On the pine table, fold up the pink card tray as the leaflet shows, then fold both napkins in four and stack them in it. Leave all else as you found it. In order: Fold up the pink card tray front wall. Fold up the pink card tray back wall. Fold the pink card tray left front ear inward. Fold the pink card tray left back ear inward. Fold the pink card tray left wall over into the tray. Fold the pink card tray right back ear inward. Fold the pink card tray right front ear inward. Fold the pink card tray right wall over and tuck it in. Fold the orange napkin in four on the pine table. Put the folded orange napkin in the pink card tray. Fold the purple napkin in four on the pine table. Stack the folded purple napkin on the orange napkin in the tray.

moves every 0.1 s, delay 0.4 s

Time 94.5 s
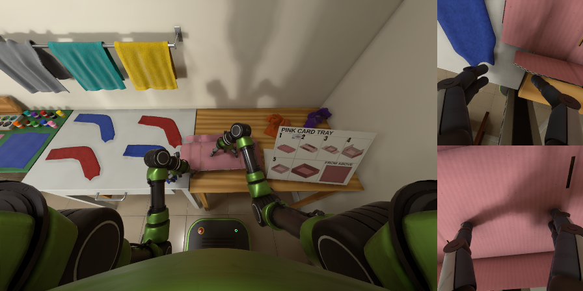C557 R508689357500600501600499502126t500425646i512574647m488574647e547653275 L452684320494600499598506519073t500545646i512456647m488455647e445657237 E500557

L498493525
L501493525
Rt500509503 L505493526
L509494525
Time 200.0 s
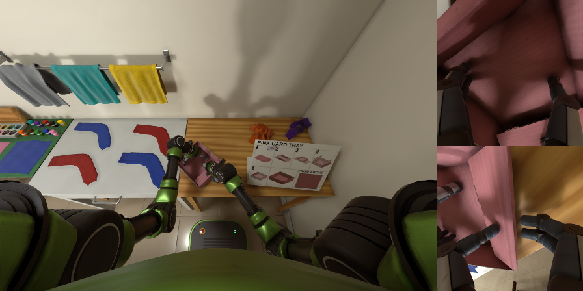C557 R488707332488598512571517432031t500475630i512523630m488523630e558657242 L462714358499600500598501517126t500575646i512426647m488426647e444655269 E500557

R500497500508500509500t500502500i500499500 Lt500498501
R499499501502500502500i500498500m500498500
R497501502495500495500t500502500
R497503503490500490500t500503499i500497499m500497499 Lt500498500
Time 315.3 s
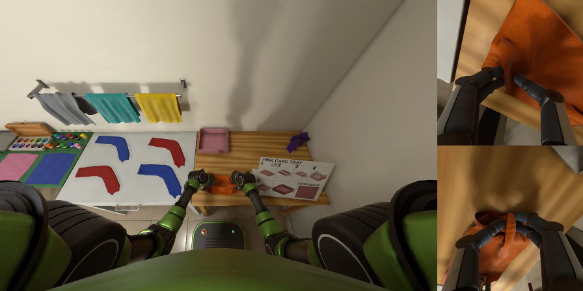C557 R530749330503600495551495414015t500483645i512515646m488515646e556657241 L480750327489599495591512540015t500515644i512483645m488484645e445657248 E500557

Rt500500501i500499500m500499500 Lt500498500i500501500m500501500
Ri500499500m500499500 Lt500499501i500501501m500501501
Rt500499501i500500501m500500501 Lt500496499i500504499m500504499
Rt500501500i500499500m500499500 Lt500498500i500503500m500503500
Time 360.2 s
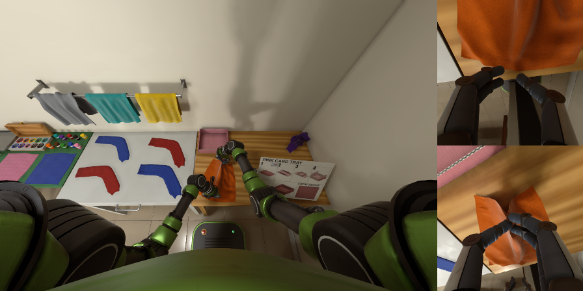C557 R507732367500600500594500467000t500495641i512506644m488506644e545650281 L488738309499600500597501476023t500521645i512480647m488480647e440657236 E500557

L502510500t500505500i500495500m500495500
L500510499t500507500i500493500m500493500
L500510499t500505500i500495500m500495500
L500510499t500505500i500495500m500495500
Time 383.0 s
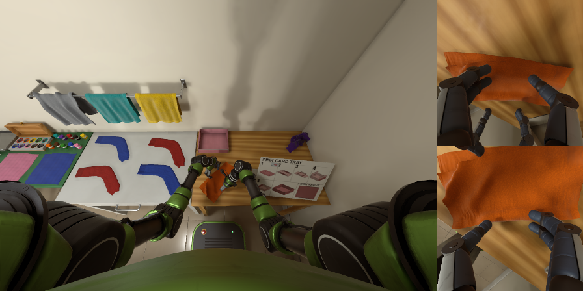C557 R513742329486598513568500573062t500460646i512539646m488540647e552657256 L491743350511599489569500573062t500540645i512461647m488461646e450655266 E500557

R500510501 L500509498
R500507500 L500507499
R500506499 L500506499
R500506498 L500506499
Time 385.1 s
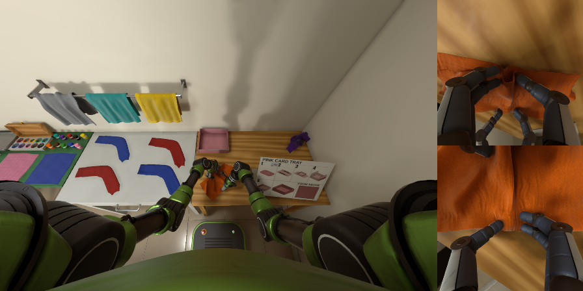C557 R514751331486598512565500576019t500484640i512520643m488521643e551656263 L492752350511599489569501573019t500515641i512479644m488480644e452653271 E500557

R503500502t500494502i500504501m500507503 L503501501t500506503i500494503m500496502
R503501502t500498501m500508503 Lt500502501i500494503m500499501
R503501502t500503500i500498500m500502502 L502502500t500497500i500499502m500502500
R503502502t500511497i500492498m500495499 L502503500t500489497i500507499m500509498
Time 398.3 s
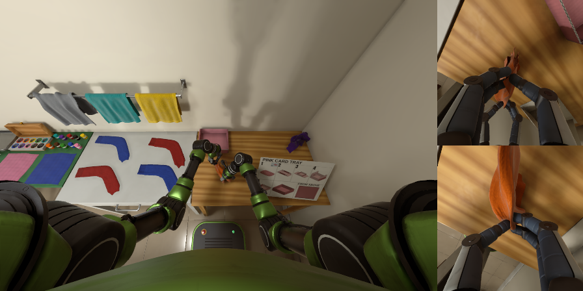C557 R512725336489598514581500558000t500494642i512508645m488507644e552657255 L496717361507599491580500560000t500506643i512494645m488492646e453653273 E500557

R495473517505514502500 L508480524504513502500t500488494i500511495m500512495
R494475520505514502500 L508482525504513502500t500486493i500512494m500513494
R494478521505514503500t500513493 L508485525504513502500t500485492i500513494
R494481522505514503500 L508487524504513502500m500513494
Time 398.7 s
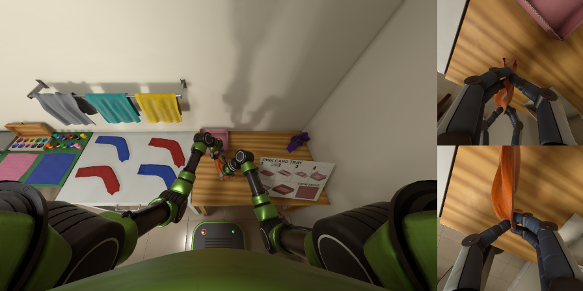C557 R511716340489598519587500549000t500494642i512508645m488507644e553657253 L497710368503600494588500548000t500505643i512494645m488493645e455650280 E500557

R495485522505514502500 L508490523505512501500
R496488521505514501500 L508491521505512501500
R497490521506513501500 L508492520505511501500t500491496i500508496m500509496
R497491521506512501500 L508493520505511501500t500496499i500504499m500504499
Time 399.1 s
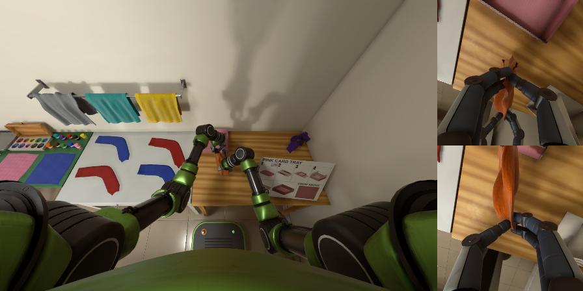C557 R509708346490596526594500535000t500494642i512508645m488507644e552657254 L500705376501600498594500535000t500505642i512494645m488493645e457646288 E500557

R497493520506511501500 L508494519505510501500
R497494520505511501500 L508495519504510501500m500505498
R498495519505510501500 L507496517504509501500
R498496518505510501500 L507496516504509500500t500495498i500505498m500506498
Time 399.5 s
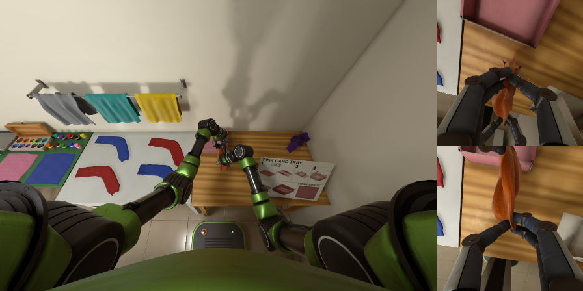C557 R508705353493594532598500521000t500494642i512507645m488507644e552657256 L502703383499600503597500523000t500505643i512494645m488493645e459642294 E500557

R499497516504509501500 L506497514504508500500
R499498514504507500500 L505498512503507500500
R499498509503505500500 L504498508
hold
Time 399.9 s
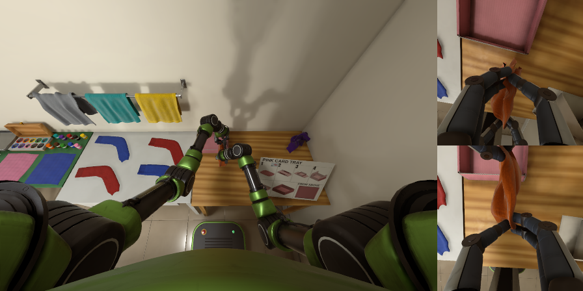C557 R507704360496593537600500510000t500494642i512507645m488507644e551656257 L505702389499600508599500513000t500505643i512494646m488493646e462638300 E500557

hold
hold
hold
hold
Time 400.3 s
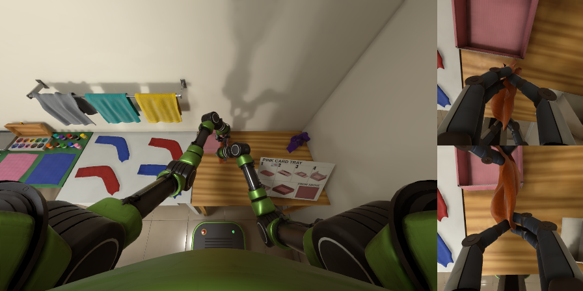C557 R507703364499591541600500503000t500494642i512507645m488507644e551656259 L506701392500599510600500507000t500505643i512494646m488493646e463635303 E500557

hold
hold
L499499498
hold
hold
L499499499
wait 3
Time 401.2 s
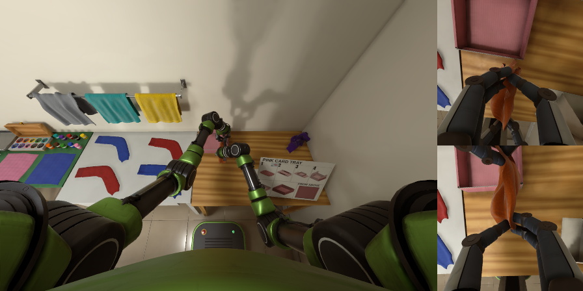C557 R507703364499591541600500503000t500494642i512507645m488507644e551656259 L506701392500599510600500507000t500505643i512494646m488493646e463635303 E500557

hold
hold
hold
hold
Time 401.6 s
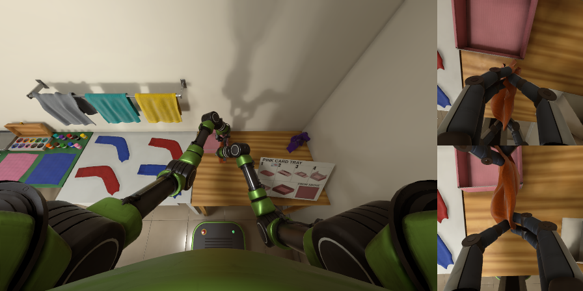C557 R507703364499591541600500503000t500494642i512507645m488507644e551656259 L506701392500599510600500507000t500505643i512494646m488493646e463635303 E500557

B502500500
B504500500
B507500500
B508500500
B509500500
B510500500
B510500500
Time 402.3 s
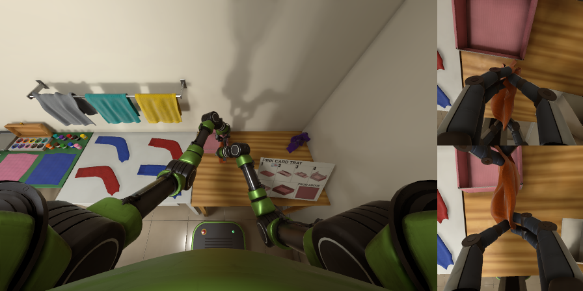C557 R507703364499591541600500503000t500494642i512507645m488507644e551656259 L506701393500599511600500507000t500505643i512494646m488493646e463635304 E500557

B510500500
B508500500
B507500500
B505500500
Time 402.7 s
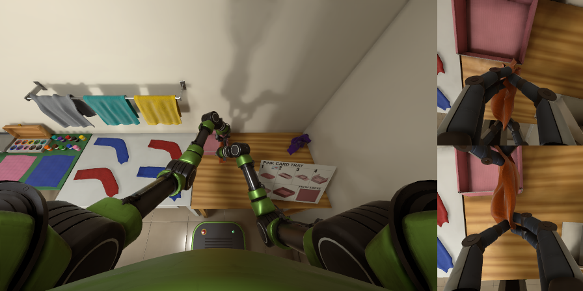C557 R507703364499591541600500503000t500494642i512507645m488507644e551656258 L506701392500599510600500507000t500505643i512494646m488493646e463635303 E500557

hold
hold
hold
hold
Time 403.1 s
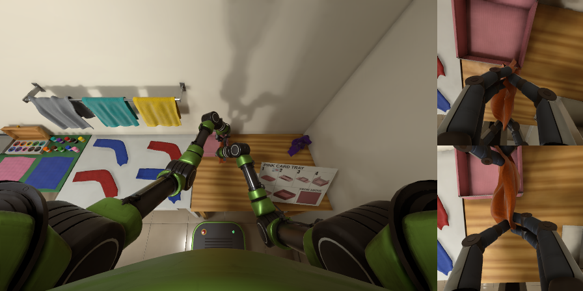C557 R507703364499591541600500503000t500494642i512507645m488507644e551656258 L506701392500599510600500507000t500505643i512494646m488493646e463635303 E500557

hold
hold
hold
hold
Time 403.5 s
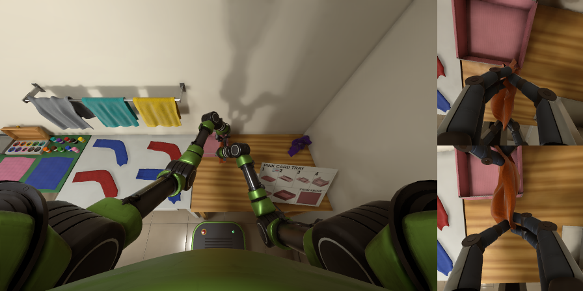C557 R507703364499591541600500503000t500494642i512507645m488507644e551656259 L506701392500599510600500507000t500505643i512494646m488493646e463635303 E500557

hold
hold
hold
hold
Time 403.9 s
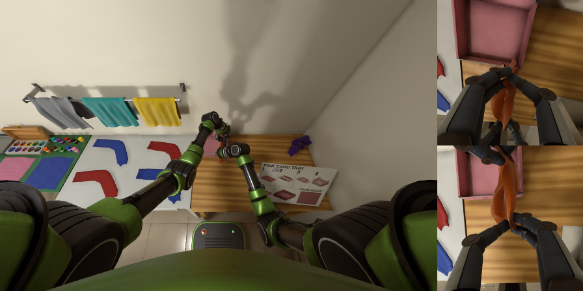C557 R507703364499591541600500503000t500494642i512507645m488507644e551656258 L506701392500599510600500507000t500505643i512494646m488493646e463635303 E500557

hold
hold
hold
hold
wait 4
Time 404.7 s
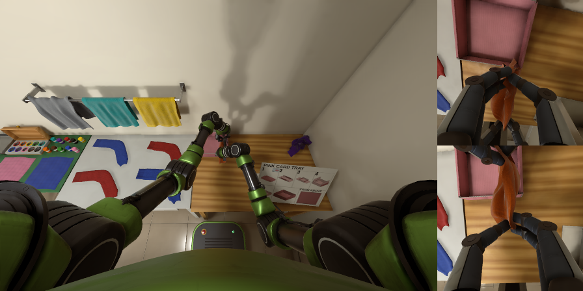C557 R507703364499591541600500503000t500494642i512507645m488507644e551656259 L506701392500599510600500507000t500505643i512494646m488493646e463635303 E500557

hold
Re499505502 Le500504501
Re499508502 L500498499e500508501
R500498499e499512503 Le500512500
Re499513503 Le500513501
Re499515503 Le500515501
Re499517504 Le500516501
Re499519504 Le500518501
Re499520505 Le500520501
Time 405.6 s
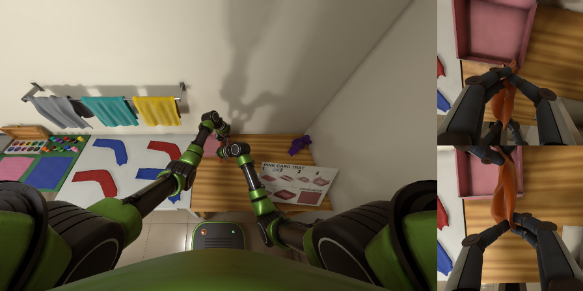C557 R507701364499591541600500503000t500494642i512507645m488507644e551656259 L506699392500599511600500507000t500505643i512494646m488493646e463636303 E500557

Re498522506 Le500522502
Re498524506 Le500523502
Re498525507 Le501524503
Re498526508 Le501524504
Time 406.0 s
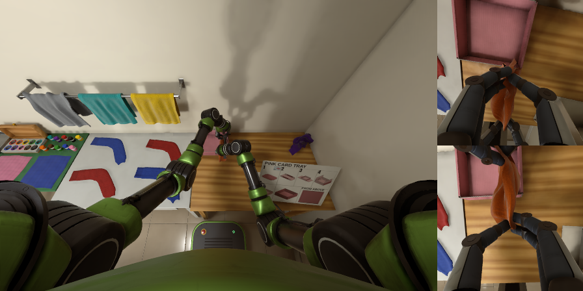C557 R507695364499591541600500503000t500494642i512507645m488507644e550657259 L506693392500599510600500507000t500505643i512494646m488493646e462637303 E500557

Re497526509 Le501524504
Re497526510 Le501524505
Re497526510 Le501524505
Re497526511 Le501524506
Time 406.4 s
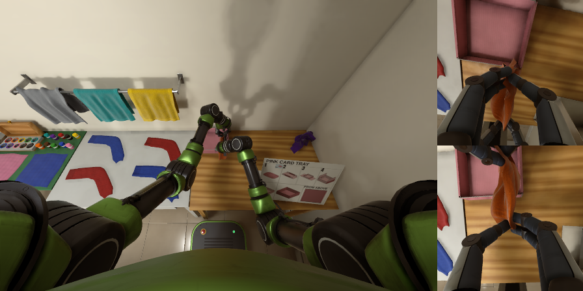C557 R507688364499591541600500503000t500494642i512507645m488507644e550656261 L506686392500599511600500507000t500505643i512494646m488493646e462636303 E500557

Re497526512 Le502523506
Re496526512 Le502523506
Re496526513 Le502522507
Re496525514 Le502522507
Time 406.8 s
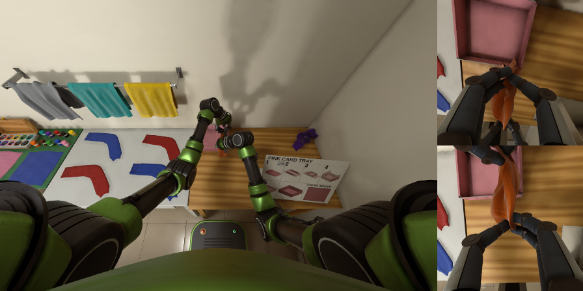C557 R507679364499591541600500503000t500494642i512507645m488507644e549655263 L506677392500599511600500507000t500505643i512494646m488493646e463635304 E500557

Re496525514 Le502521508
Re496524515 Le502521508
Re495524515 Le502520508
Re495523516 Le502520508
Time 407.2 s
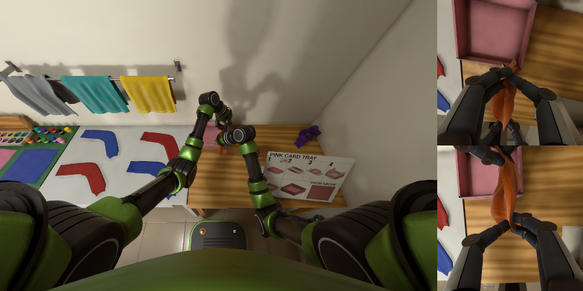C557 R507669364499591541600500503000t500494642i512507645m488507644e548656267 L506667392500599511600500507000t500505643i512494646m488493646e463634306 E500557

Re495523516 Le502519509
Re495523517 Le502519509
Re495523517 Le503519509
Re495521517 Le503518509
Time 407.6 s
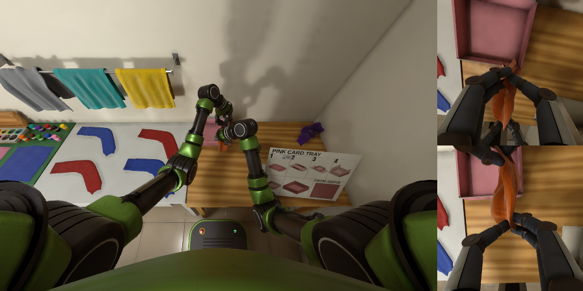C557 R507660364499591541600500503000t500494642i512507645m488507644e547654271 L506658392500599511600500507000t500505643i512494646m488493646e464632308 E500557

Re495518515 L499500498e502515508
Re496515513 Le502512507
R500500499e497512511 Le501509506
Re497510509 Le501507505
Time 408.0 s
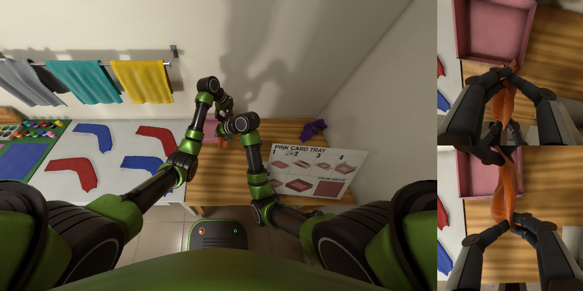C557 R507651364499591541600500503000t500494642i512507645m488507644e545653276 L506649392500599511600500507000t500505643i512494646m488493646e465630310 E500557

L500500499
Re498506506 Le501504504
L500500499
hold
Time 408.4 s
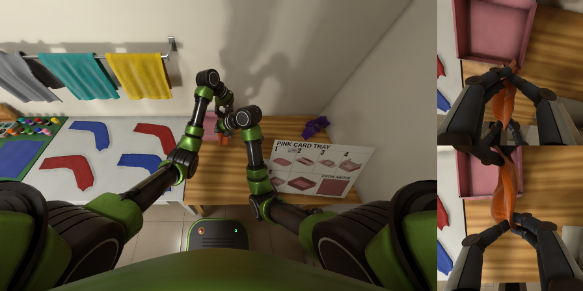C557 R507644364499591541600500503000t500494642i512507645m488507644e544651279 L506643392500599511600500507000t500505643i512494646m488493646e465627312 E500557

hold
R499500499
hold
hold
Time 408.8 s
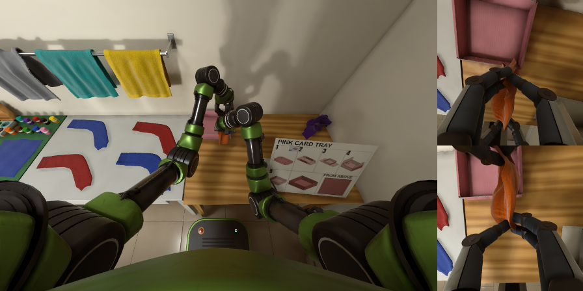C557 R507642364499591541600500503000t500494642i512507645m488507644e544650281 L506640392500599510600500507000t500505643i512494646m488493646e466626313 E500557

R501500502 L501500502
R503500506501500499500 L503500506501501499500
R505500510501501498500 L505499510501501498500
R506500512502501498500 L506500511501501498500
R506500513502501497500 L507500513501501498500
R506500513 L507500513502501497500
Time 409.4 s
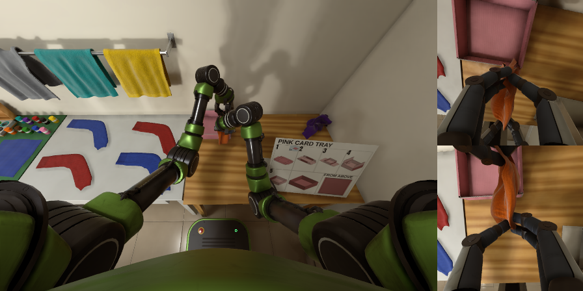C557 R507642364499591541600500503000t500494642i512507645m488507644e544650281 L506640393500599510600500507000t500505643i512494646m488493646e466625313 E500557

R506500514502501497500 L508499514502501497500
R507500515502501497500 L508500515502501497500
R508500516502501497500 L508501516502502497500
R508501517502501497500 L509501517502502497500
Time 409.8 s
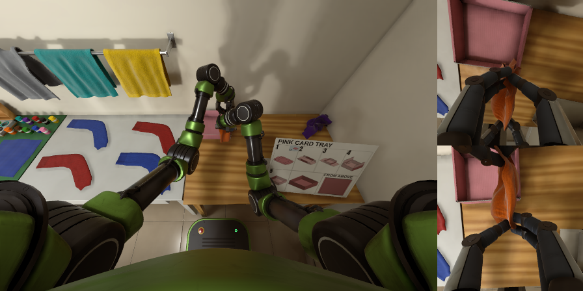C557 R509642368502591542600497502000t500494642i512507645m488507644e544649283 L508640397502599511600498506000t500505643i512494646m488493646e466623315 E500557

R508501517502501497500 L509501517502502497500
R509501518503501497500 L510501517502501497500
R510501518503501496500 L510501518503501496500
R510502519503500496500 L510502519503501496500
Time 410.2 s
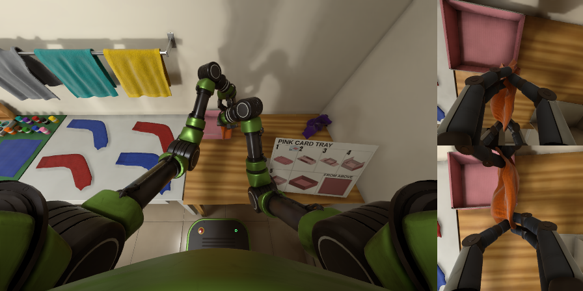C557 R512642374505590544600494501000t500494642i512507645m488507644e544647286 L511641402505599513600494504000t500505643i512494646m488493646e467619318 E500557

R511503520503500495500 L511502520503501496500
R512503522504500495500 L512503521503500497500
R514505522504500495500 L513504522504500497500
R514507522504499495500 L514506522504500496500
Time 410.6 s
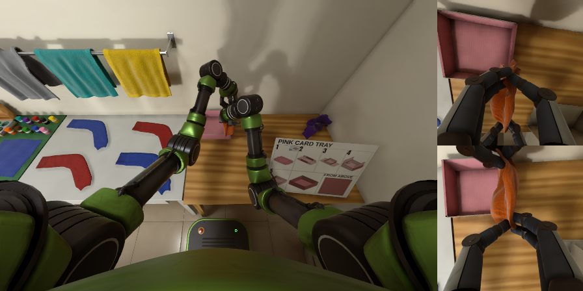C557 R515643380509588546600490500000t500494642i512507645m488507644e544646289 L514641408509598515600491502000t500505643i512494646m488493646e468615321 E500557

R512508520504499495500 L513508521504500496500
R509510518504499495500 L511509519504499496500
R504513515503500496500 L506512515504499497500
R500516512502500497500 L501515512504499498500
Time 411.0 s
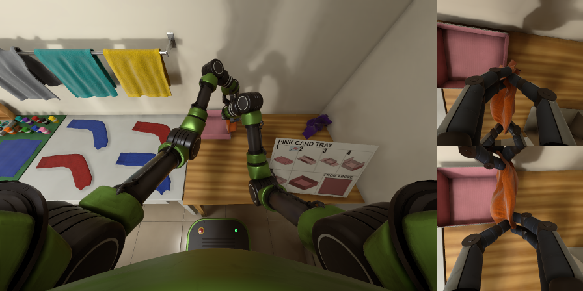C557 R518644386513586549599486499000t500494642i512507645m488507644e544645291 L518642414512598518599488502000t500505643i512494646m488493646e469610323 E500557

R495520508 L495519509
R490522505 L491522506503500499500
R486522502 L486522503502500500500
R483520500 L483521500502500501500
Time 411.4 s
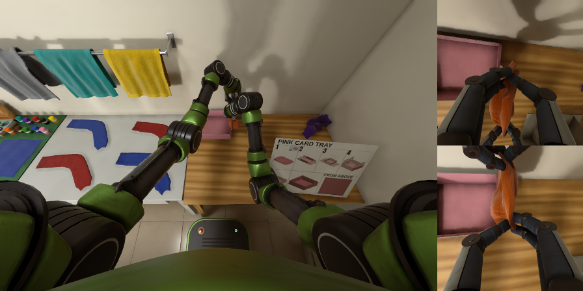C557 R522648393517584552598480500000t500494642i512507645m488507644e544644292 L522646421516596522599483501000t500505643i512494646m488493646e470604326 E500557

R480517499 L480518500502500502500
R477515499 L477516499
R475514499 L476515499501500502500
R475514499 L475514498501499502500
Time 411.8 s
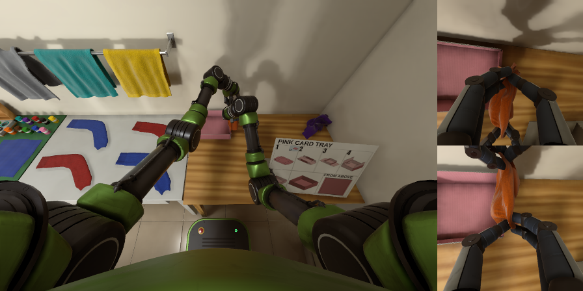C557 R519655395518583553598479499000t500494642i512507645m488507644e543645290 L519653424516596524598483501000t500505643i512494646m488493646e468605326 E500557

R476514499501500500500 L475514498501499503500
R477514498 L476514498
R477514498 L477514498501500502500
R477514498501499500500 L477514498501500502500
